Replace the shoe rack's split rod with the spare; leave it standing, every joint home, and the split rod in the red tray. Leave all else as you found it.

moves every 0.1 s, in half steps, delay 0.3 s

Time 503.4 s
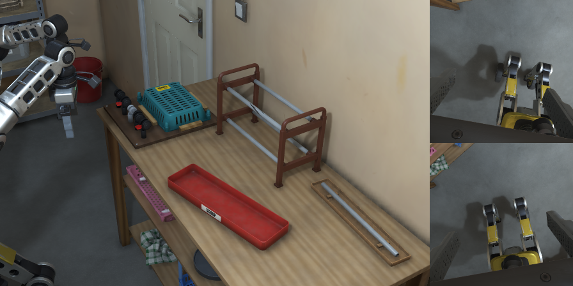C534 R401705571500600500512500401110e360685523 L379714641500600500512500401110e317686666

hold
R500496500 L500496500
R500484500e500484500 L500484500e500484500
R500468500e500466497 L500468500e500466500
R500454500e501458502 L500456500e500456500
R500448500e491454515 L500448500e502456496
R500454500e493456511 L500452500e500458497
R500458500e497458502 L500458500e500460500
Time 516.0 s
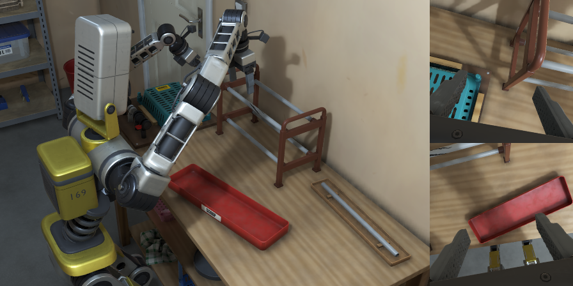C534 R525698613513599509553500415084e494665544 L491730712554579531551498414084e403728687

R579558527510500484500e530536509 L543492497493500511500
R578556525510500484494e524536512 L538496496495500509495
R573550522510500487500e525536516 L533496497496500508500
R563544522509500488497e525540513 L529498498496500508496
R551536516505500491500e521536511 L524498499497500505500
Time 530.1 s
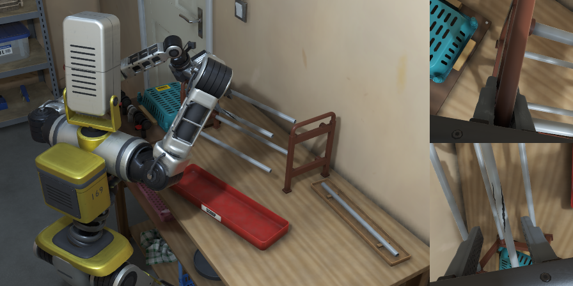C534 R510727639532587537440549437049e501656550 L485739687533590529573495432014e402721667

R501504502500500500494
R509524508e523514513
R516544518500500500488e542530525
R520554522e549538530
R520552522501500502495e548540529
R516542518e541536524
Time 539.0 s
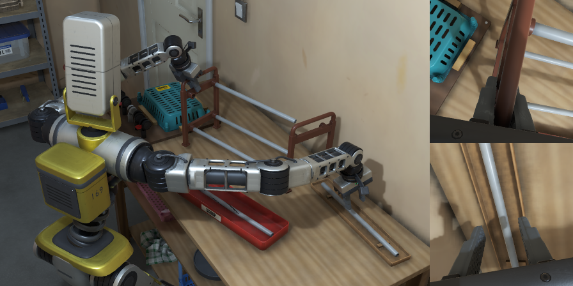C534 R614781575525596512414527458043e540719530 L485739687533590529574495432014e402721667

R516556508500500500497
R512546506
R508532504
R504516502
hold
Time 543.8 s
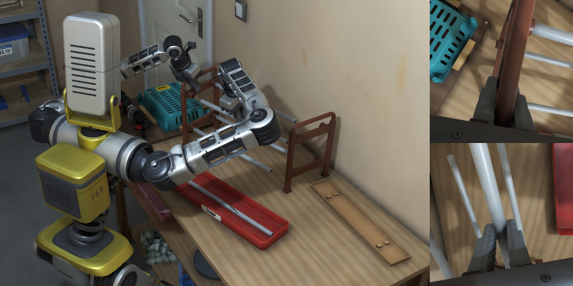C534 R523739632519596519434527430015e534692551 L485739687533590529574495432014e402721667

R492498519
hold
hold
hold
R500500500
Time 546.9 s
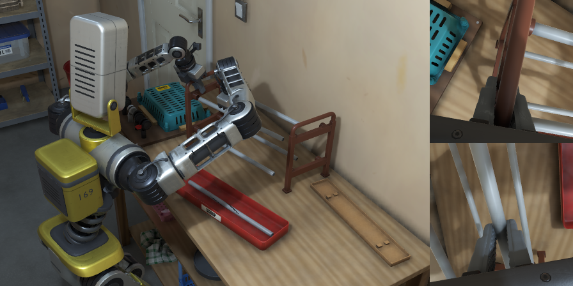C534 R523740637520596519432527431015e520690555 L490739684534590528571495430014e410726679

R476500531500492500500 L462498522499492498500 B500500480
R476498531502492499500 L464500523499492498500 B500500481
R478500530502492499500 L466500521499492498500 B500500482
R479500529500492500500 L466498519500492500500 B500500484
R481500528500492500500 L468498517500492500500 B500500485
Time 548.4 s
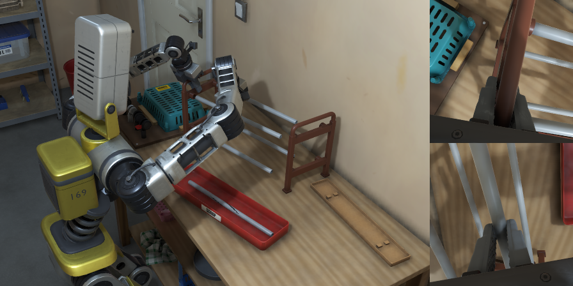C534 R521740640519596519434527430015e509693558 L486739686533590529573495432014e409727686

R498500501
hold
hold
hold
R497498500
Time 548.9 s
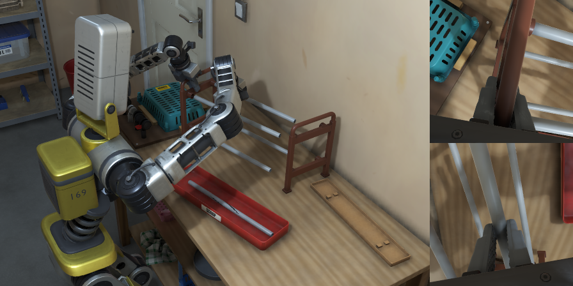C534 R520740642519596519435527429015e508693559 L485739687532590529574495433014e407727686

R492498503
R489498506
R492498506
R492498506
R492500506
R492500509
R492500509
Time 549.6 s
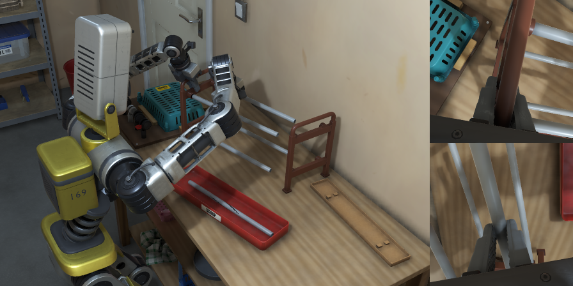C534 R518740642519596519435527429015e507693560 L485739687532590529574495433014e407727686

R492500509
R493500508
R493500508
R492500509
R494500505
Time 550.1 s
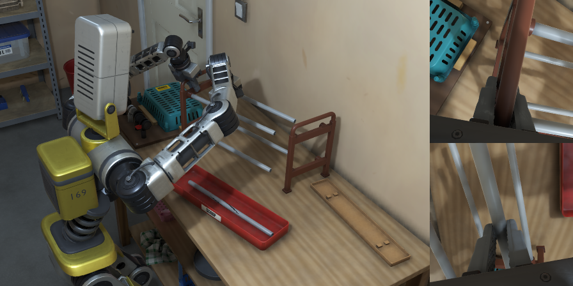C534 R516740645519596519435527429015e506693562 L485739687532590529574495433014e407727686

hold
R498500501
hold
hold
R498500501501500502500
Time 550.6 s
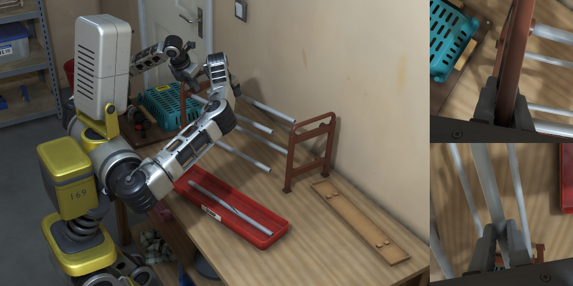C534 R514740646519596519435527429015e505694564 L485739687532590529574496433014e407727686

R498504501502500503500
R498508501504500505518
hold
hold
hold
R499496498500500500509
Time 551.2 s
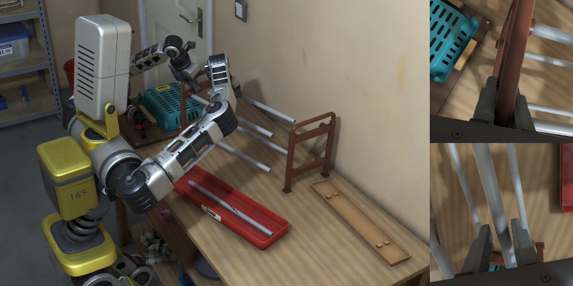C534 R514741647516596521434526429033e506694563 L485739687532590529574495433014e407727686

R497470492
R493442485500498500509
R509434475498488497500
R531442468493476491500 L501498502
R562466462489464486500 L515500516499504498500e503488500
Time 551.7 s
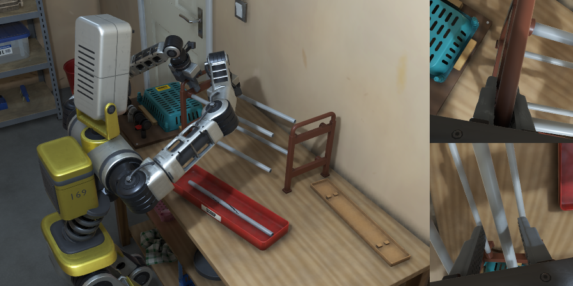C534 R514737646516596521435527429051e505693563 L485739687532590529574495433014e407727686

R583488460487452480503 L531500534499508498500e507484499
R594498457486446478500 L551502552500512497500e520484497
R592500459486446478500 L565502564500514497500
R590500460486446478500 L568502571502516499500
R589496461486446478504 L569502573503516498500
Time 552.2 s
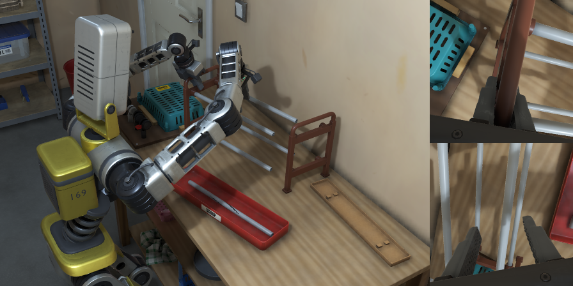C534 R528727636522596519464526410054e508689556 L489739692533590527571495429014e408725686

R587498462486446478500 L569502573502516496500
R586498464487448480500 L569502568502516496500
R581498464487452480500 L566502552502514496500
R575496467488456481500 L560502532502510499500
R562498472489464486500 L546502504502506499500
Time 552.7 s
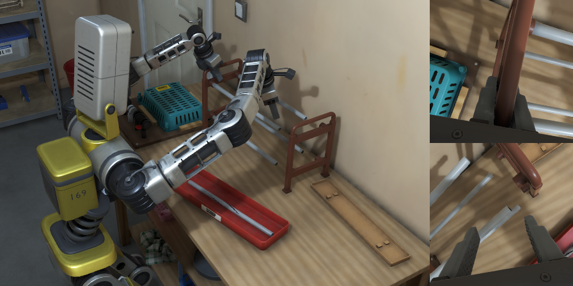C534 R553726626531593521518515403058e514692548 L508740712537590523559496419014e423722682

R547500479491472489503 L534504481500504497500
R524498489497484492500 L516502482
R508498497
L500498497
hold
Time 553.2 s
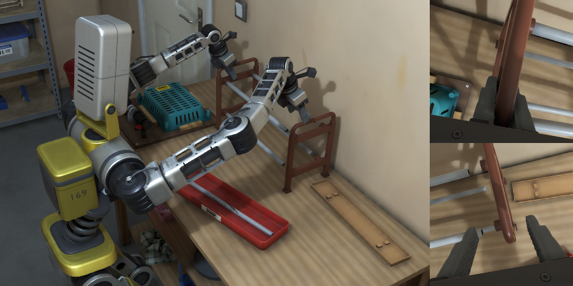C534 R570726618536590523550502414061e517695544 L520742716539590521553497415014e439716672

hold
hold
R506520505500500500494
R517542512500500500486
R524558514
R527562515500500500495
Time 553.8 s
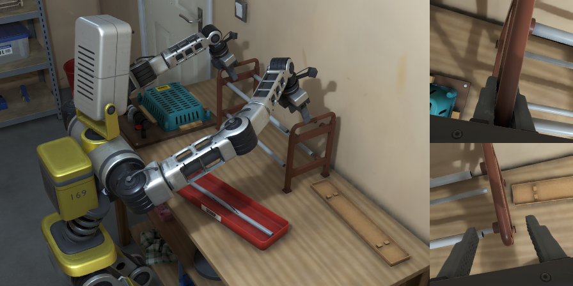C534 R571726618537590525552502415061e517695543 L521742715539590521552497415014e439716672

R524558514
R521550514500500500497
R516538510 L500498500
R511528507
R505516503
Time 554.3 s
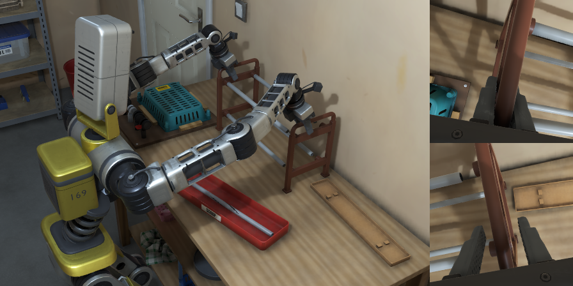C534 R577742622536590524552502415039e518703549 L521742715539590521552497415014e439716672

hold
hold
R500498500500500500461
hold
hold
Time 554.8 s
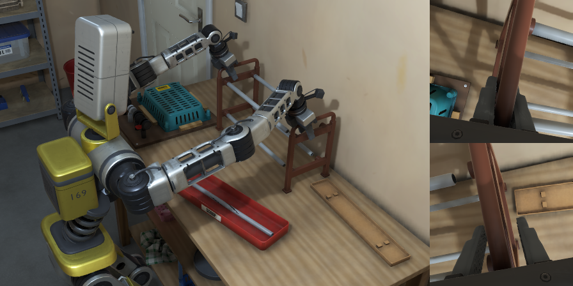C534 R579747624536590524552502415039e517707552 L521742715539590521552497415014e439716672

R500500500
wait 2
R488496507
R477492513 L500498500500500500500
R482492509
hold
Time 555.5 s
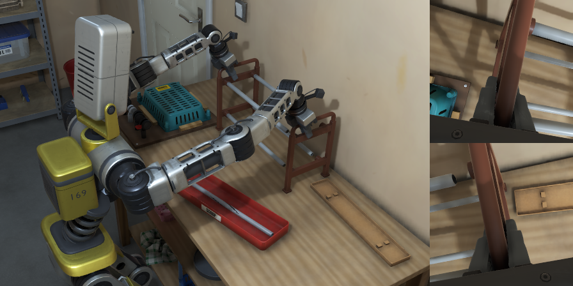C534 R579747624536590524552502415014e517707552 L521742715539590521552497415014e439716672

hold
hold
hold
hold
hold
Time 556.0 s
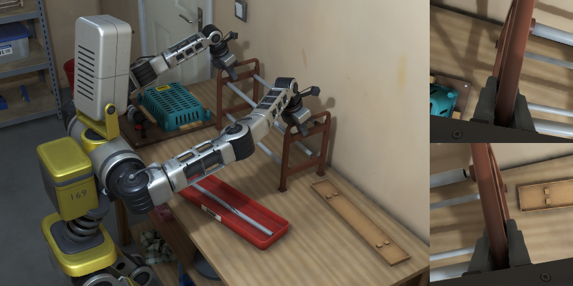C534 R576746626536590524552502415015e517706552 L521742715539590522552498415014e439716672

L498498501
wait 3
R501498504
R499494508
hold
hold
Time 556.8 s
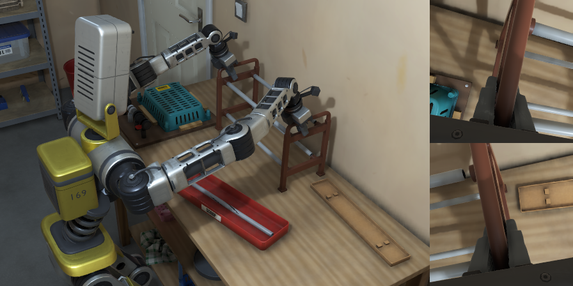C534 R576746626536590524552502415014e517706552 L521742715539590522552498415014e439716672

hold
hold
R501498502
R501496504
R498498507
R497500505
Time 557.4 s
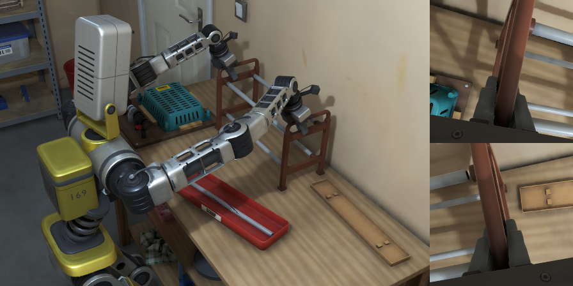C534 R576745627536590524552502415014e516706554 L521742715539590522552498415014e439716672

R493500508
R493498511
R496498508
R498500504502500499500
R498500501
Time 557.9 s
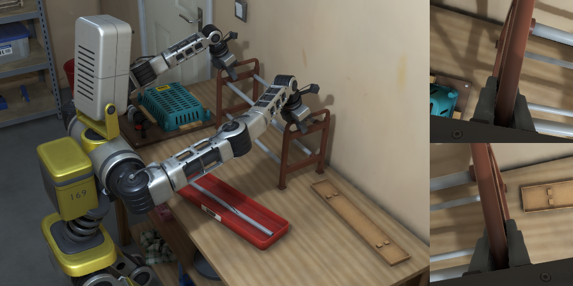C534 R576745628536590524552502415014e515706556 L521742715539590522552498415014e439716672

hold
hold
hold
R498500501 L500506500
R497500505 L502514499
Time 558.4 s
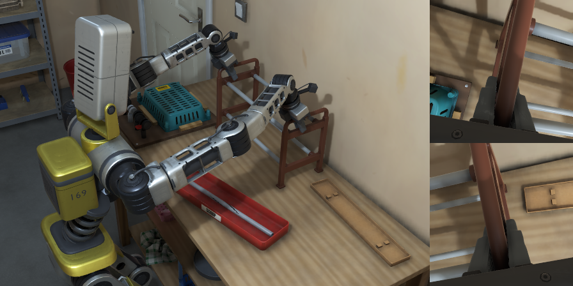C534 R575745629537590525552502415014e515706556 L521742715539590522553498415014e439716672

R495500509 L502516499
R495500506 L500516500
R495500506 L500514500
R495500506 L500512500
R495500506501500502500 L500506497497500500500
R498498504502500503500
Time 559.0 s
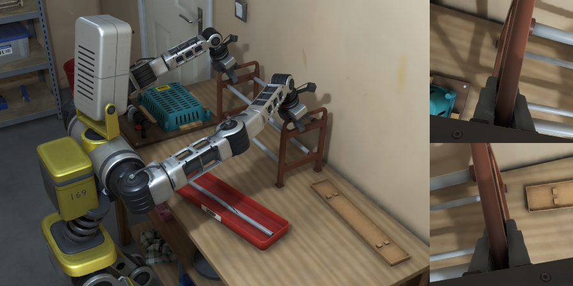C534 R574745631537590524552502415014e514706558 L521745715539590521552497415014e438718672

L502498496
R498500504 L502500496498500497500
hold
R497500502
R498500501 L500500500499500498500
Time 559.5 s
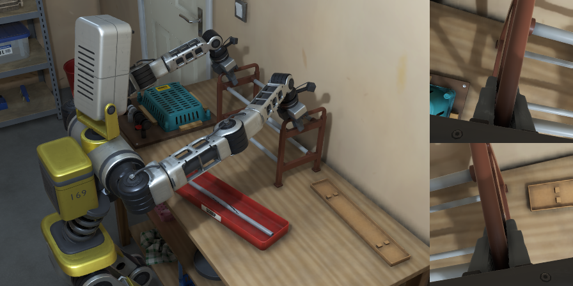C534 R573746632536590525552503415014e513706559 L521747715539590521552497415014e438719672

R500500500500500500500 L500500500500500500500
hold
hold
hold
R502500499500500500535 L500500500500500500535
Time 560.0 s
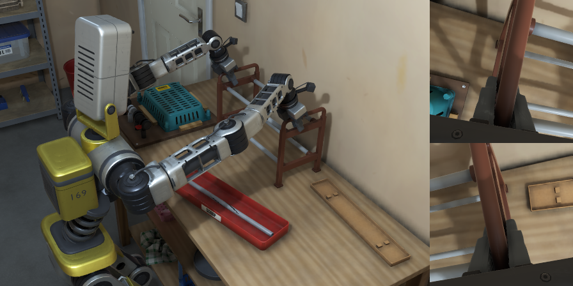C534 R573746632536590524552502415014e513707559 L521747715539590521552497415014e438719673

hold
hold
hold
R494486495500500500505 L493488498500500500505
R484462490 L483462491
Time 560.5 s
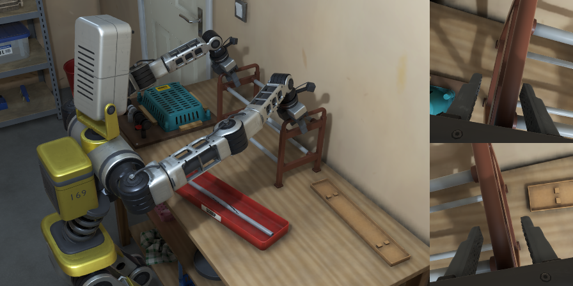C534 R573746632536590524552502415049e513707559 L521747715539590521552497415049e438719673

R474436483500500500507 L472436487500500500507
R466422479 L465422481e472466517
R462418474500500500507 L460418478498500501508
R457422470 L453422476
R452432471501500502506 L449432474500500500505
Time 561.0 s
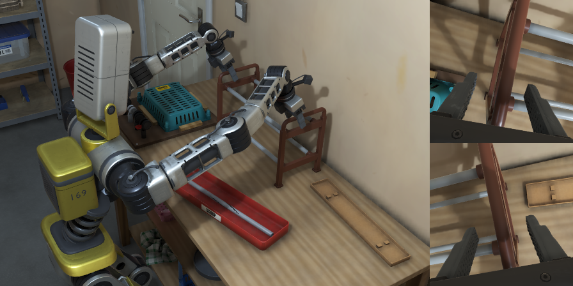C534 R569736629536590524552502415061e514702555 L517737713539590521552497415061e435717675

R451444473 L448444472
R455456474498500501503 L455458474500500500503
R464468480e493472475 L464470480
R476480488 L477480487
L489492496
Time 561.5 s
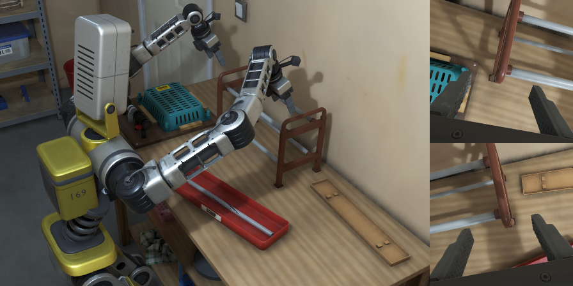C534 R558718622536590525552503415074e515690543 L505719706539589521553497415074e426711679

R499500498 L499500498
hold
R500500500
hold
hold
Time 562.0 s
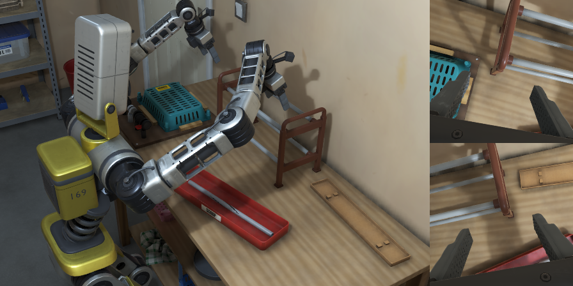C534 R552713619536590524552502415077e515686539 L499715703539590521553497415077e422710681

hold
hold
hold
hold
hold
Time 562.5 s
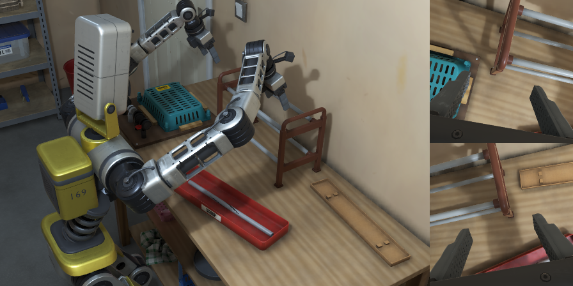C534 R552713619536590524552502415077e515686539 L499715703539590521553497415077e422710681

hold
hold
hold
hold
hold
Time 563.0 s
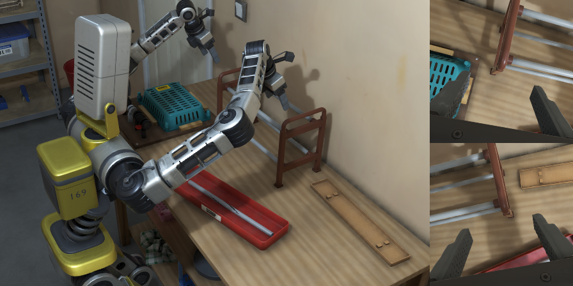C534 R552713619536590524552502415077e515686539 L499715703539590521553497415077e422710681

done
